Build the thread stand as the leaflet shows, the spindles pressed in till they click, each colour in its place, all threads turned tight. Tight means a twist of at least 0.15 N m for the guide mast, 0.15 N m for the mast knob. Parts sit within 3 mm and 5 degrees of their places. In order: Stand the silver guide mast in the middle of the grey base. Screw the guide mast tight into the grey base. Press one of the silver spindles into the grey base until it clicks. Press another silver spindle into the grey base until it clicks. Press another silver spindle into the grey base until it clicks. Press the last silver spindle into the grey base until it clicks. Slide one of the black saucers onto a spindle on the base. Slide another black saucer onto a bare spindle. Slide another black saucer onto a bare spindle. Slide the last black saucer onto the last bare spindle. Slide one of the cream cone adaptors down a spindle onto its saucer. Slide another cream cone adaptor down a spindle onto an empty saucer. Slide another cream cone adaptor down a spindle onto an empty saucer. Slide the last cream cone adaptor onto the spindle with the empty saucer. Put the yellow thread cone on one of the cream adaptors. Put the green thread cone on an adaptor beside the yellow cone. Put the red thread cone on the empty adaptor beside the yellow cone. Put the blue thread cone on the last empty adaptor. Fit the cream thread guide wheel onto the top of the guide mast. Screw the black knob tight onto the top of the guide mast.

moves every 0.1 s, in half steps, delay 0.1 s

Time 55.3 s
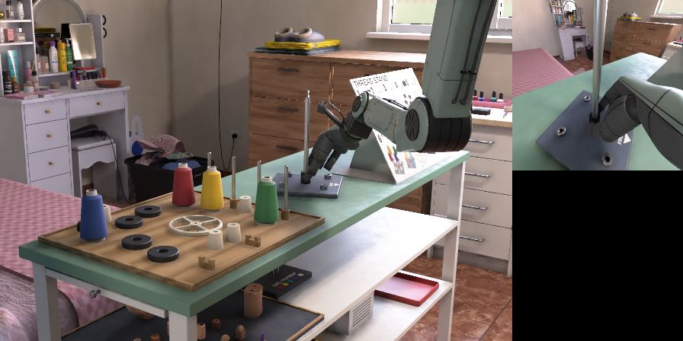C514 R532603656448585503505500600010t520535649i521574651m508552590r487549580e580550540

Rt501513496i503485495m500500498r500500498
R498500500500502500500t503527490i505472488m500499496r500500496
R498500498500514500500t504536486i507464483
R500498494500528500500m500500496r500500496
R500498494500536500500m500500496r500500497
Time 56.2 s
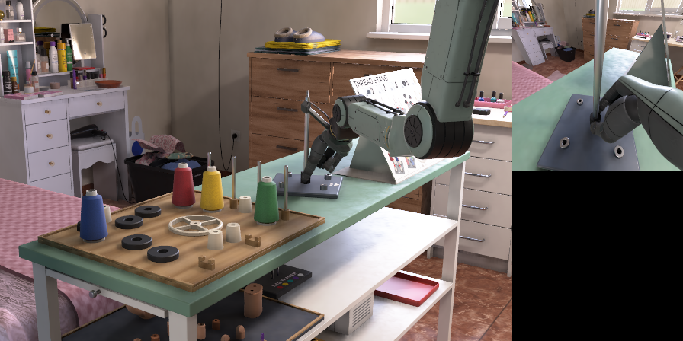C514 R531603656452585521542501591005t514539647i522573650m508552581r487550571e578552533

hold
R502500500500502500500m500500497r500501497
hold
Rt512532488m500501498r500501498
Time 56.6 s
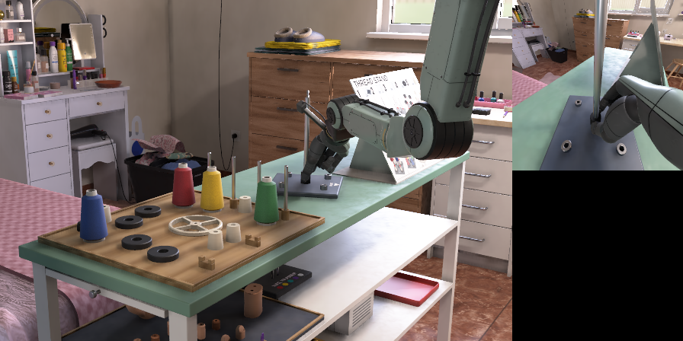C514 R531603656453585523544501590005t514539647i521573650m509552577r487551568e578552533

Rt509525492i505472489m500501499
Rt503509498i501490497m500500501r500500501
R502498500t499500500i499500500m500499501
Rt499499500i498501500
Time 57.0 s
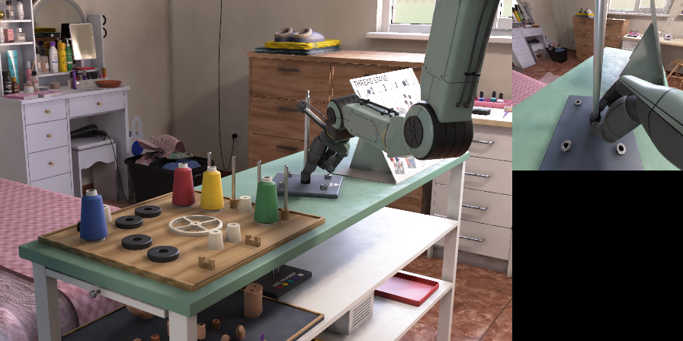C514 R531603656453585523544501590007t514537647i521575651m509552577r487551569e578552533

hold
Rt500500499i500501499
Rt500498499i500502499
Rt502494500i499508499m500500502r500499503
Rt504492501m500500505r500499506
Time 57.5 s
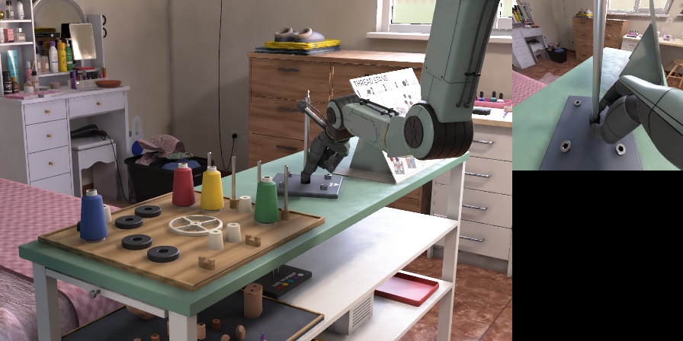C514 R531603656453585523545500589010t514535647i521577650m509552577r487551569e578552533

Rt504495502i499504500r500499507
Rt503499501m499500508r500499506
R502498498t502501501m499501508r500499506
R518484492t501505500i500496500
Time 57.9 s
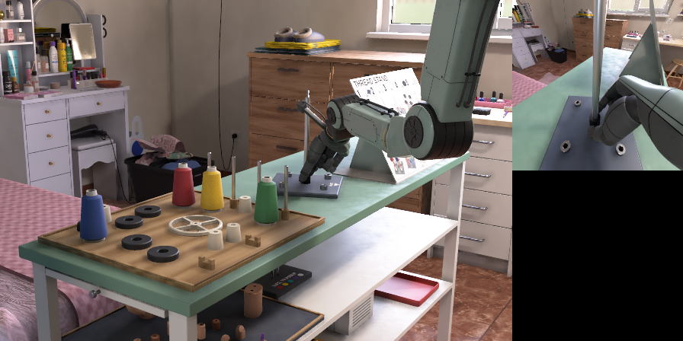C514 R531603656453585523545500589019t518529648i520583650m508551585r487549577e578552533

R534468484500500498500t501505500m500501503
R542452477502496496500t501501500i500499500
R544440477504490494500t501509498i501491498m500500499r500500498
R538430479506482490500t500500501i500499500m500500501r500499500
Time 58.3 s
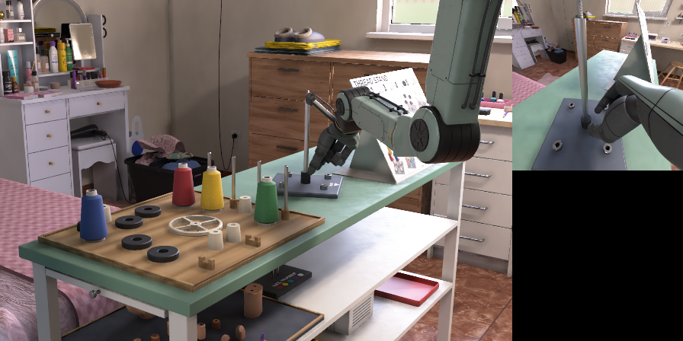C514 R539595652454586523543498590014t519533648i520580650m508552589r487549580e581553527

R530424482506474486500t500503499i500496499m499500500
R522426486506470486500t501512497i502488497m500500497r500500498
R516432488508468486500t500499500i500501500m500500501r500501500
R514436488508468486500m500500501
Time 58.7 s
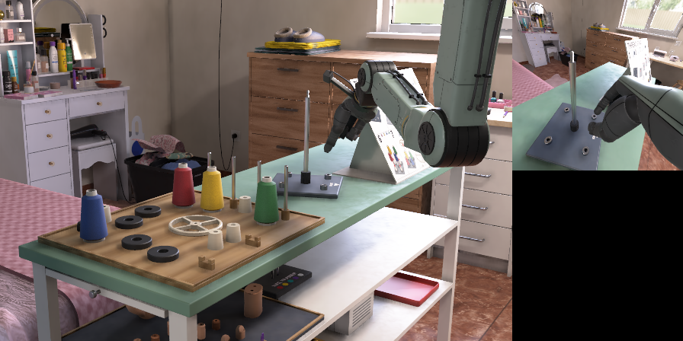C514 R546579648459589519524490597000t520542647i522570648m508552587r487548578e582553525

R512436488508468486500i498508502m500500502
R510438488508468488500i499503501r500500501
R510440488508468488500
R510442488508470488500
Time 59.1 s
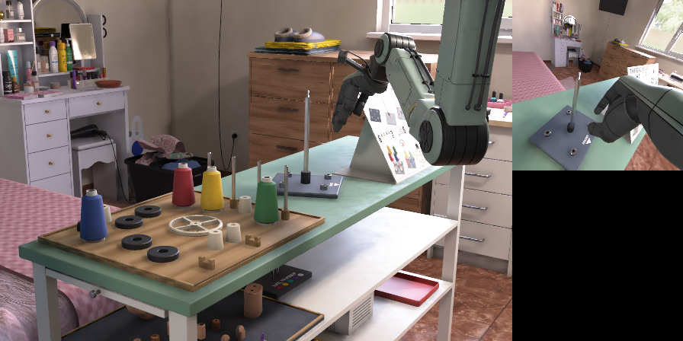C514 R548565645464592516498482598011t519535648i521577650m508552590r487549580e583553528

R510444488508470488500
R510444488508468488500
R510444488510468490500
R510446488510468490500
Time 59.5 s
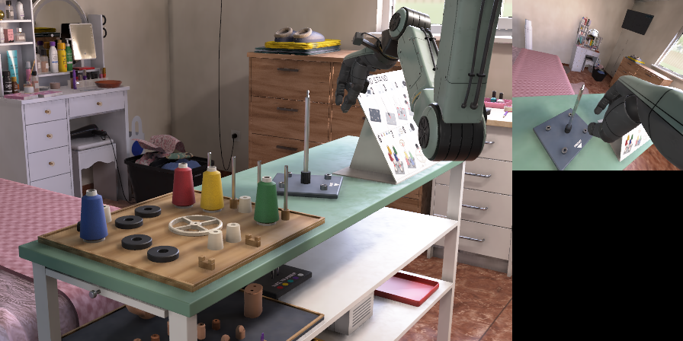C514 R551551641470594516470475592011t519535648i521577650m508552590r487549580e584552534

R510446488510468488500
R510446488510470488500
R510448486510470490500
R510448486510468490500
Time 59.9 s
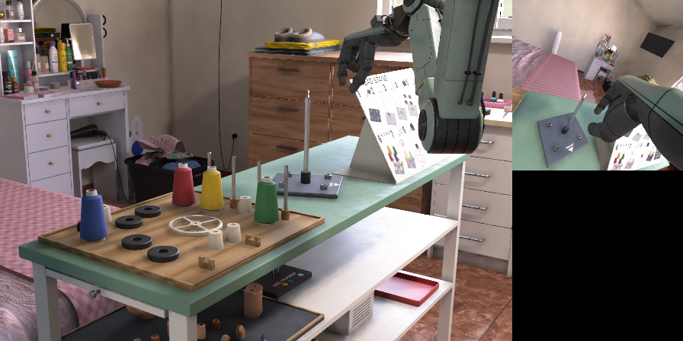C514 R553540639474595517450472582011t519535648i521577650m508552590r487549580e586550542

R510452488510470490500
R510458490508474492500
R508466492506478494500
R504480496504488496500
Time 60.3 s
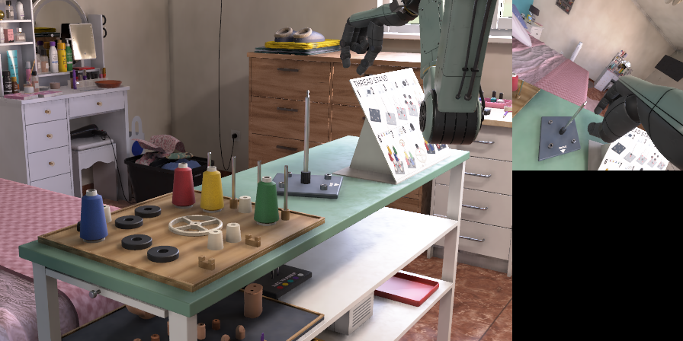C514 R556530636477595520432470567011t519535648i521577650m508552590r487549580e588547550

hold
hold
R500500500
R498502498
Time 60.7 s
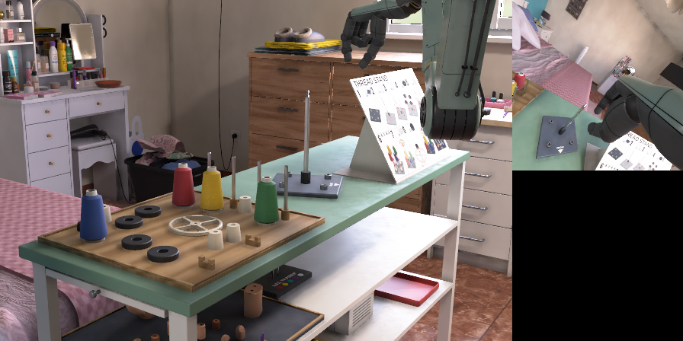C514 R556529636478595520429470564011t519535648i521577650m508552590r487549580e588547551

R486516488498496498500
R470530476494490496500
R458540469492488494500
R451550463492488492500
